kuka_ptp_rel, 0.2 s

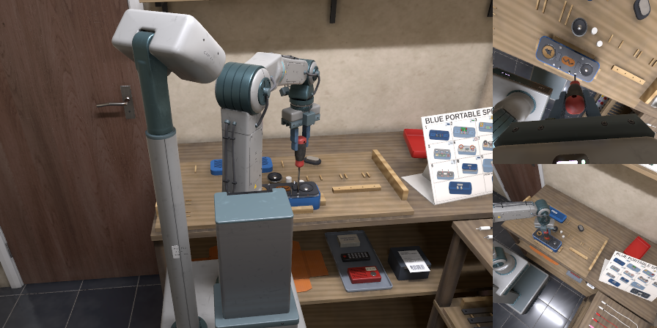R joints 31 -4 -2 110 -1 74 118, 355 -198 259, -2 0 -100, 48 -88 -1, 31. Torso joints 412. Base. Camera -734 58 820, 87 -7 -49, -10 -99 -2

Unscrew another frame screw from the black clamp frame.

PTP_REL {A1 -1.24, A2 -0.45, A3 -1.03, A4 0.46, A5 -0.26, A6 -0.51, A7 -23.21}
GRIP(0.0)
